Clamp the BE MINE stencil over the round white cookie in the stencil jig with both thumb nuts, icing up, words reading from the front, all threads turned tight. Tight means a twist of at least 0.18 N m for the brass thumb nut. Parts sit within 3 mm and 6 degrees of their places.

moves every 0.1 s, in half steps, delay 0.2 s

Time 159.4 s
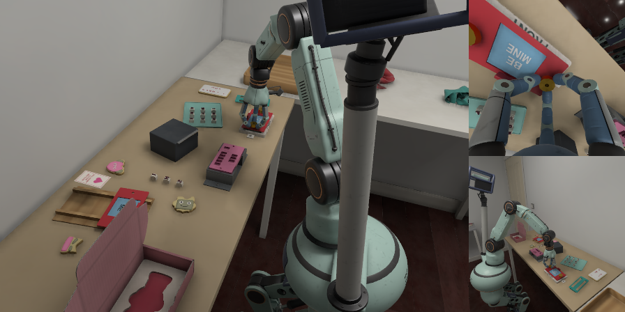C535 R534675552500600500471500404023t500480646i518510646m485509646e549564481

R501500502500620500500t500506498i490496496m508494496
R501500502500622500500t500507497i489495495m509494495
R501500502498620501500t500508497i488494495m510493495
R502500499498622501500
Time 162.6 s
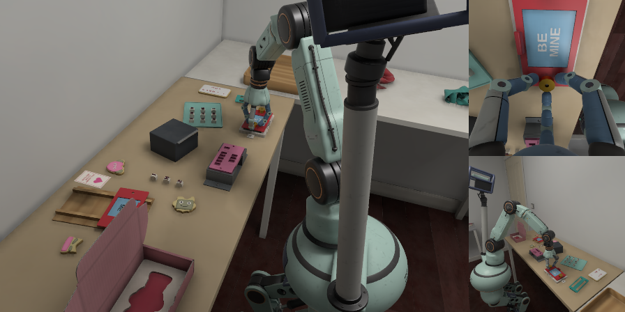C535 R534675552500600500577500436032t500476646i521512647m479512647e549564481

R501500502500378500500
R501500502500380500500
R501500502502380499500
R501500502502380499500
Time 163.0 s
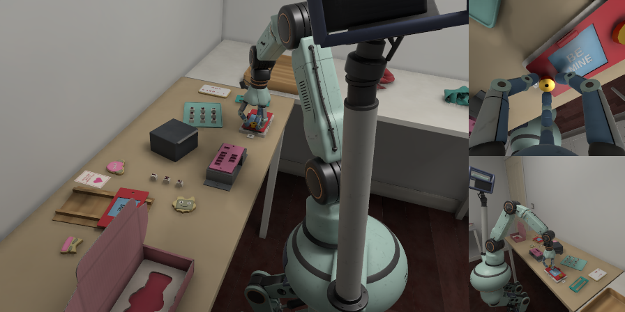C535 R534675552500600500598500520032t500476646i521512647m479512647e549564481

R500500500500378500500
R501500502500380500500
R501500502500380500500
R500500500500380500500
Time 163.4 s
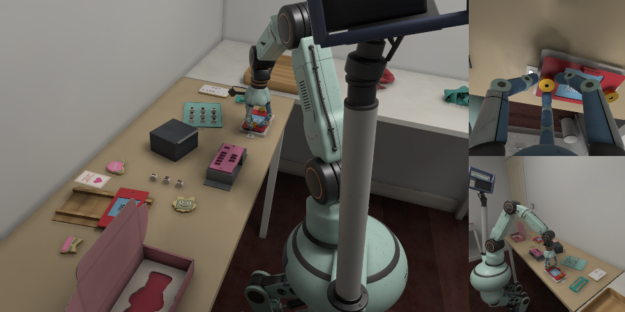C535 R534675552500600500545500589032t500476646i521512647m479512647e549564481

R498500501500380500500
R498500501500380500500
R498500501500380500500
R498500501500380500500
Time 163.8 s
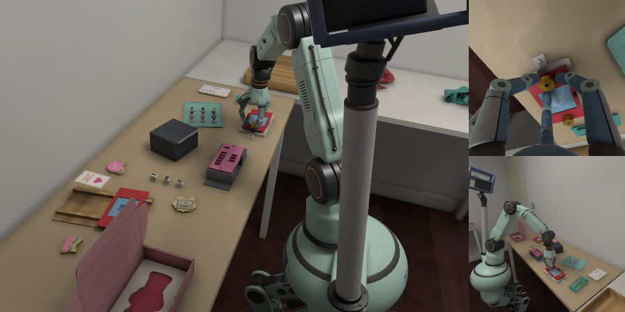C535 R534675552500600500458500591032t500476646i521512647m479512647e549564481

R500500500502378499500
R500500500502380499500
R497500499500380500500
R497500499500380500500
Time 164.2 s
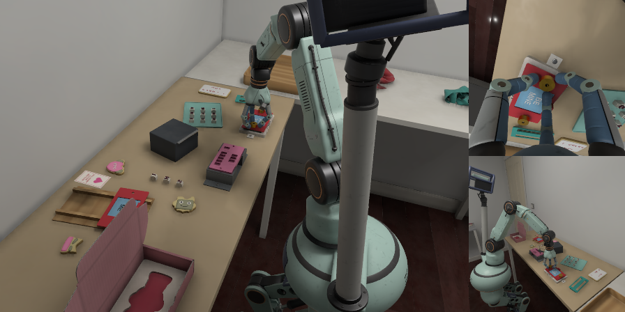C535 R534675552500600500403500523032t500476646i521512647m479512647e549564481

R499500498500380500500
R499500498502380499500
R500500500502378499500t500504500i495497500m504498500
R500500500500380500500
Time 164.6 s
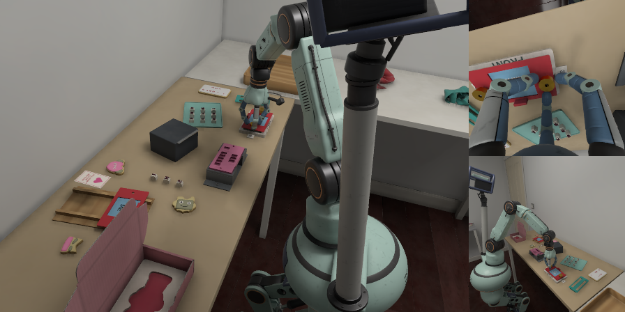C535 R534675552500600500421500439032t500476646i521512647m479512647e549565481

R501500497500390500500t500504500m504498500
R502500499500430500500t500504500i499500499m504498500
R500500500500474500500t500499500i500499499m504498500
Rm502499500
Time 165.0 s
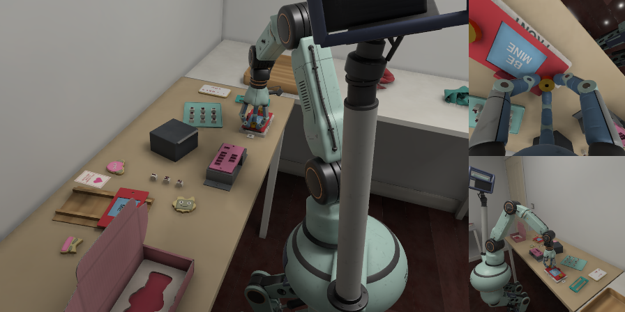C535 R534675552500600500492500400025t500479647i518511647m483510647e549564481

Rt500503499i494496498m504498498
R500500500500510500500t500506498i492495497m506497497
R500500500500550500500t500505498m505498497
R501500502500594500500t500505498m505497497
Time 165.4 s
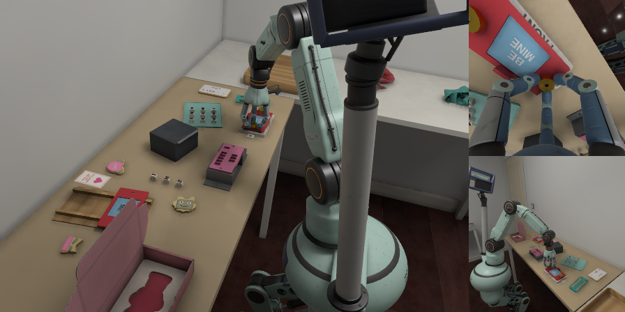C535 R534675552500600500496500400023t500479647i518510647m484509647e549564481

R501500502500616500500t500506498i491496497m506496497
R501500502500622500500i490496496m507495496
R501500502500620500500t500507497i489495495m509494495
R501500502500620500500t500508497i488494494
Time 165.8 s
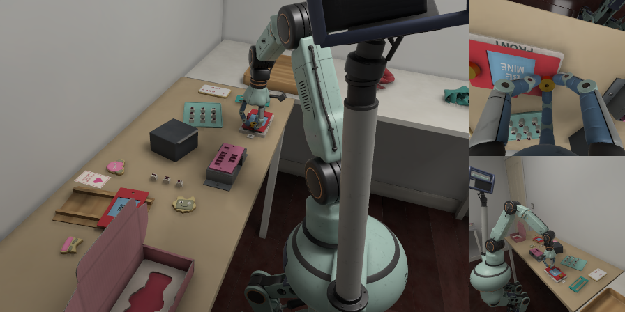C535 R534675552500600500433500426022t500481646i517510647m485509646e549564481

R501500502498620501500i488493494m510493495
R501500502498620501500
R501500502500620500500m510494495
R500500500500620500500
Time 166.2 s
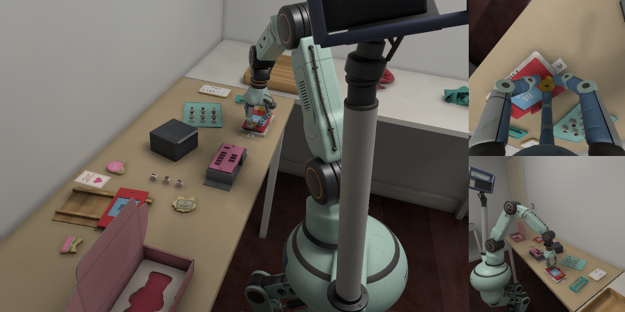C535 R534675552500600500400500506021t500481646i517510647m485509646e549565481

R502500499500620500500
R502500499500618500500
R502500499500620500500
R502500499498622501500
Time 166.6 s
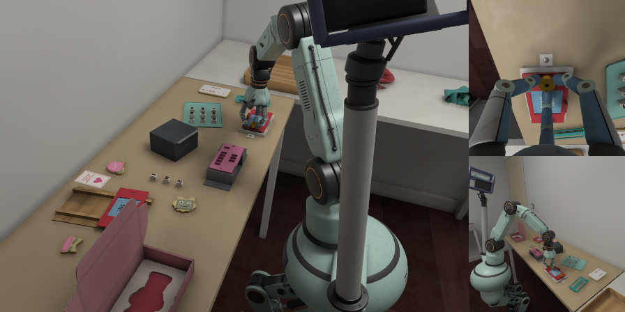C535 R534675552500600500442500582021t500481646i517509646m485509646e549564481

R502500499498620501500
R500500500500620500500i487495494m509494495
R499500498500622500500
R499500498500620500500
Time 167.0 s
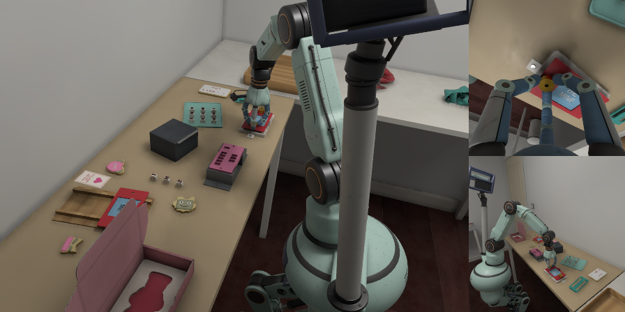C535 R534675552500600500528500596021t500481647i517509646m485509646e549565482

R499500498500622500500
R499500498500622500500
R499500498500620500500
R500500500500620500500
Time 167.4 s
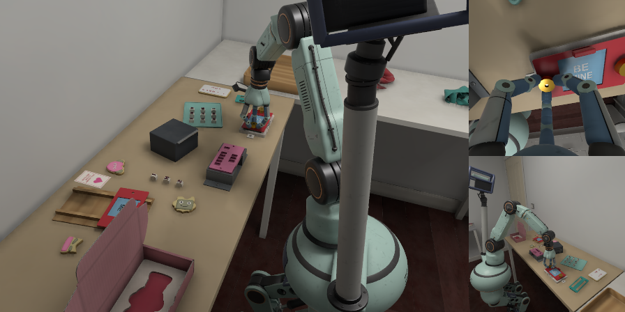C535 R534675552500600500593500537021t500481646i516510646m484509646e549564481

R500500500500622500500
R498500501500620500500t500506497i491495496m507496497
R498500501500618500500t500502499i497498499m503499499
R498500501498612501500t500499500i501501500m499500500
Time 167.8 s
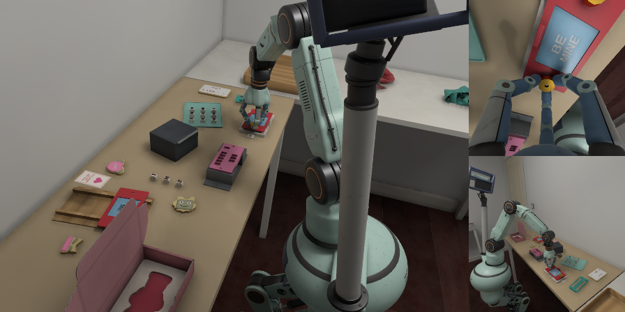C535 R534675552500600500587500450021t500481646i516510646m484508646e549564481

R500500500498570501500t500497500i503502500m497501500
R500500500500524500500t500496500i503502500m496502500
hold
Ri502501500
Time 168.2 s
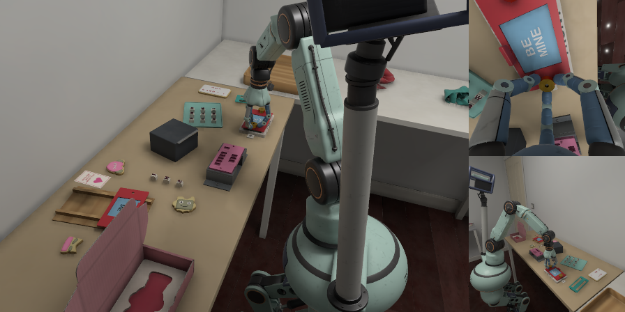C535 R534675552500600500540500408026t500479646i518511647m482510646e549564481

R500500500500492500500t500499500
R500500500500450500500m499501500
R502500499500406500500i501500500
R502500499500384500500
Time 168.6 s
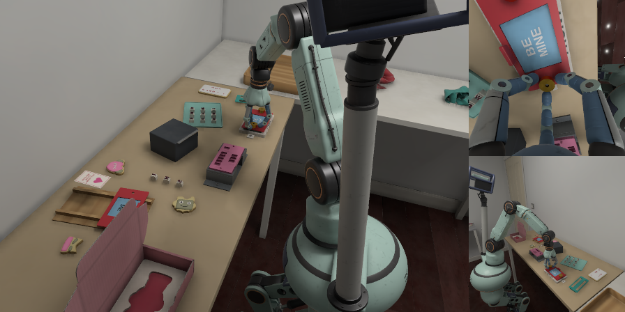C535 R534675552500600500545500411031t500476646i520513647m480511646e549564481

R502500499502380499500
R500500500502380499500
R500500500500380500500
R501500502500380500500
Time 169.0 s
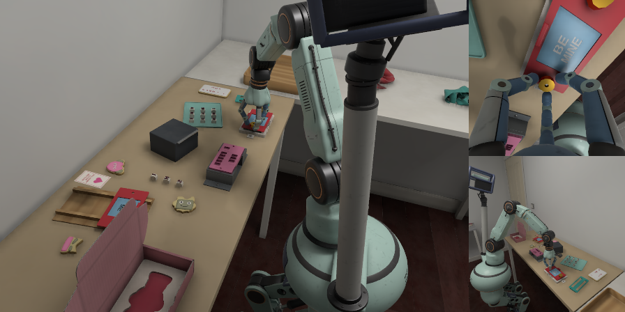C535 R534675552500600500597500476032t500476646i521512647m479512646e549564481

R503500501500380500500
R503500501500380500500
R501500502500380500500
R499500503500380500500
